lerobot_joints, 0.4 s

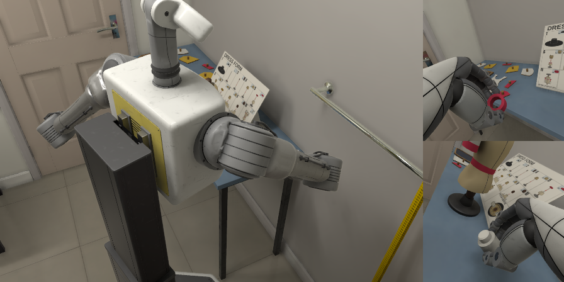R joints 52 15 -99 90 -7 -41 86, 476 204 886, 9 24 -97, 63 74 24, 29, tips 15 28 134, 26 73 135, 7 73 135, -12 47 60. L joints -35 37 33 110 52 -34 23, 341 705 1000, 49 -12 -86, -71 -63 -32, 28, tips 15 -30 134, 25 -74 135, 7 -74 135, -11 -46 60. Torso joints 896. Base. Camera -345 -645 1916, 49 59 -64, 77 -64 -1
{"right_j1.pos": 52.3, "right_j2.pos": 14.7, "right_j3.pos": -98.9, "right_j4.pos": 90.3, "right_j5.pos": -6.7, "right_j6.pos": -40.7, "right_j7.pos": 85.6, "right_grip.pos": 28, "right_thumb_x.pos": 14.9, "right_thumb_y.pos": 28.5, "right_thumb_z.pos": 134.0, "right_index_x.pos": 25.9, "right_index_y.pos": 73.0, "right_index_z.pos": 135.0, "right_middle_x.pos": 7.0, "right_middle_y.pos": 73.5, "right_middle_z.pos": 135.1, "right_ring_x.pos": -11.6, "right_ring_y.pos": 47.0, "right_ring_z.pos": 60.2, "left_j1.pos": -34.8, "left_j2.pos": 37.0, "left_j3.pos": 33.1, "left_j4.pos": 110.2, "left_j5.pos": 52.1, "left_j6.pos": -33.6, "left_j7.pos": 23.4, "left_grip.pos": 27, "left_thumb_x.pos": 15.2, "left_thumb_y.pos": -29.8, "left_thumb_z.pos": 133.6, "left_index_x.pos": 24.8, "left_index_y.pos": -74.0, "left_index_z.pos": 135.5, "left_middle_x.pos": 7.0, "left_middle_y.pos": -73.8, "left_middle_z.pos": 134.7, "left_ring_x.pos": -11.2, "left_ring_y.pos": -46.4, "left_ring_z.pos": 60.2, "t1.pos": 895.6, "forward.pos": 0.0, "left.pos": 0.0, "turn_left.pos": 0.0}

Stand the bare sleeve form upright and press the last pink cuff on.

{"right_j1.pos": 43.8, "right_j2.pos": 16.4, "right_j3.pos": -90.6, "right_j4.pos": 89.3, "right_j5.pos": -11.7, "right_j6.pos": -34.2, "right_j7.pos": 94.0, "right_grip.pos": 13, "right_thumb_x.pos": 16.7, "right_thumb_y.pos": 49.8, "right_thumb_z.pos": 127.6, "right_index_x.pos": 24.5, "right_index_y.pos": 63.1, "right_index_z.pos": 132.3, "right_middle_x.pos": 6.1, "right_middle_y.pos": 63.8, "right_middle_z.pos": 131.1, "right_ring_x.pos": -11.1, "right_ring_y.pos": 46.4, "right_ring_z.pos": 60.4, "left_j1.pos": -34.9, "left_j2.pos": 37.0, "left_j3.pos": 33.2, "left_j4.pos": 110.3, "left_j5.pos": 52.0, "left_j6.pos": -33.7, "left_j7.pos": 23.6, "left_grip.pos": 13, "left_thumb_x.pos": 12.2, "left_thumb_y.pos": -47.9, "left_thumb_z.pos": 128.6, "left_index_x.pos": 24.1, "left_index_y.pos": -65.0, "left_index_z.pos": 133.3, "left_middle_x.pos": 6.5, "left_middle_y.pos": -65.5, "left_middle_z.pos": 132.1, "left_ring_x.pos": -11.2, "left_ring_y.pos": -45.8, "left_ring_z.pos": 60.4, "t1.pos": 894.4, "forward.pos": 0.0, "left.pos": -0.1, "turn_left.pos": 0.0}
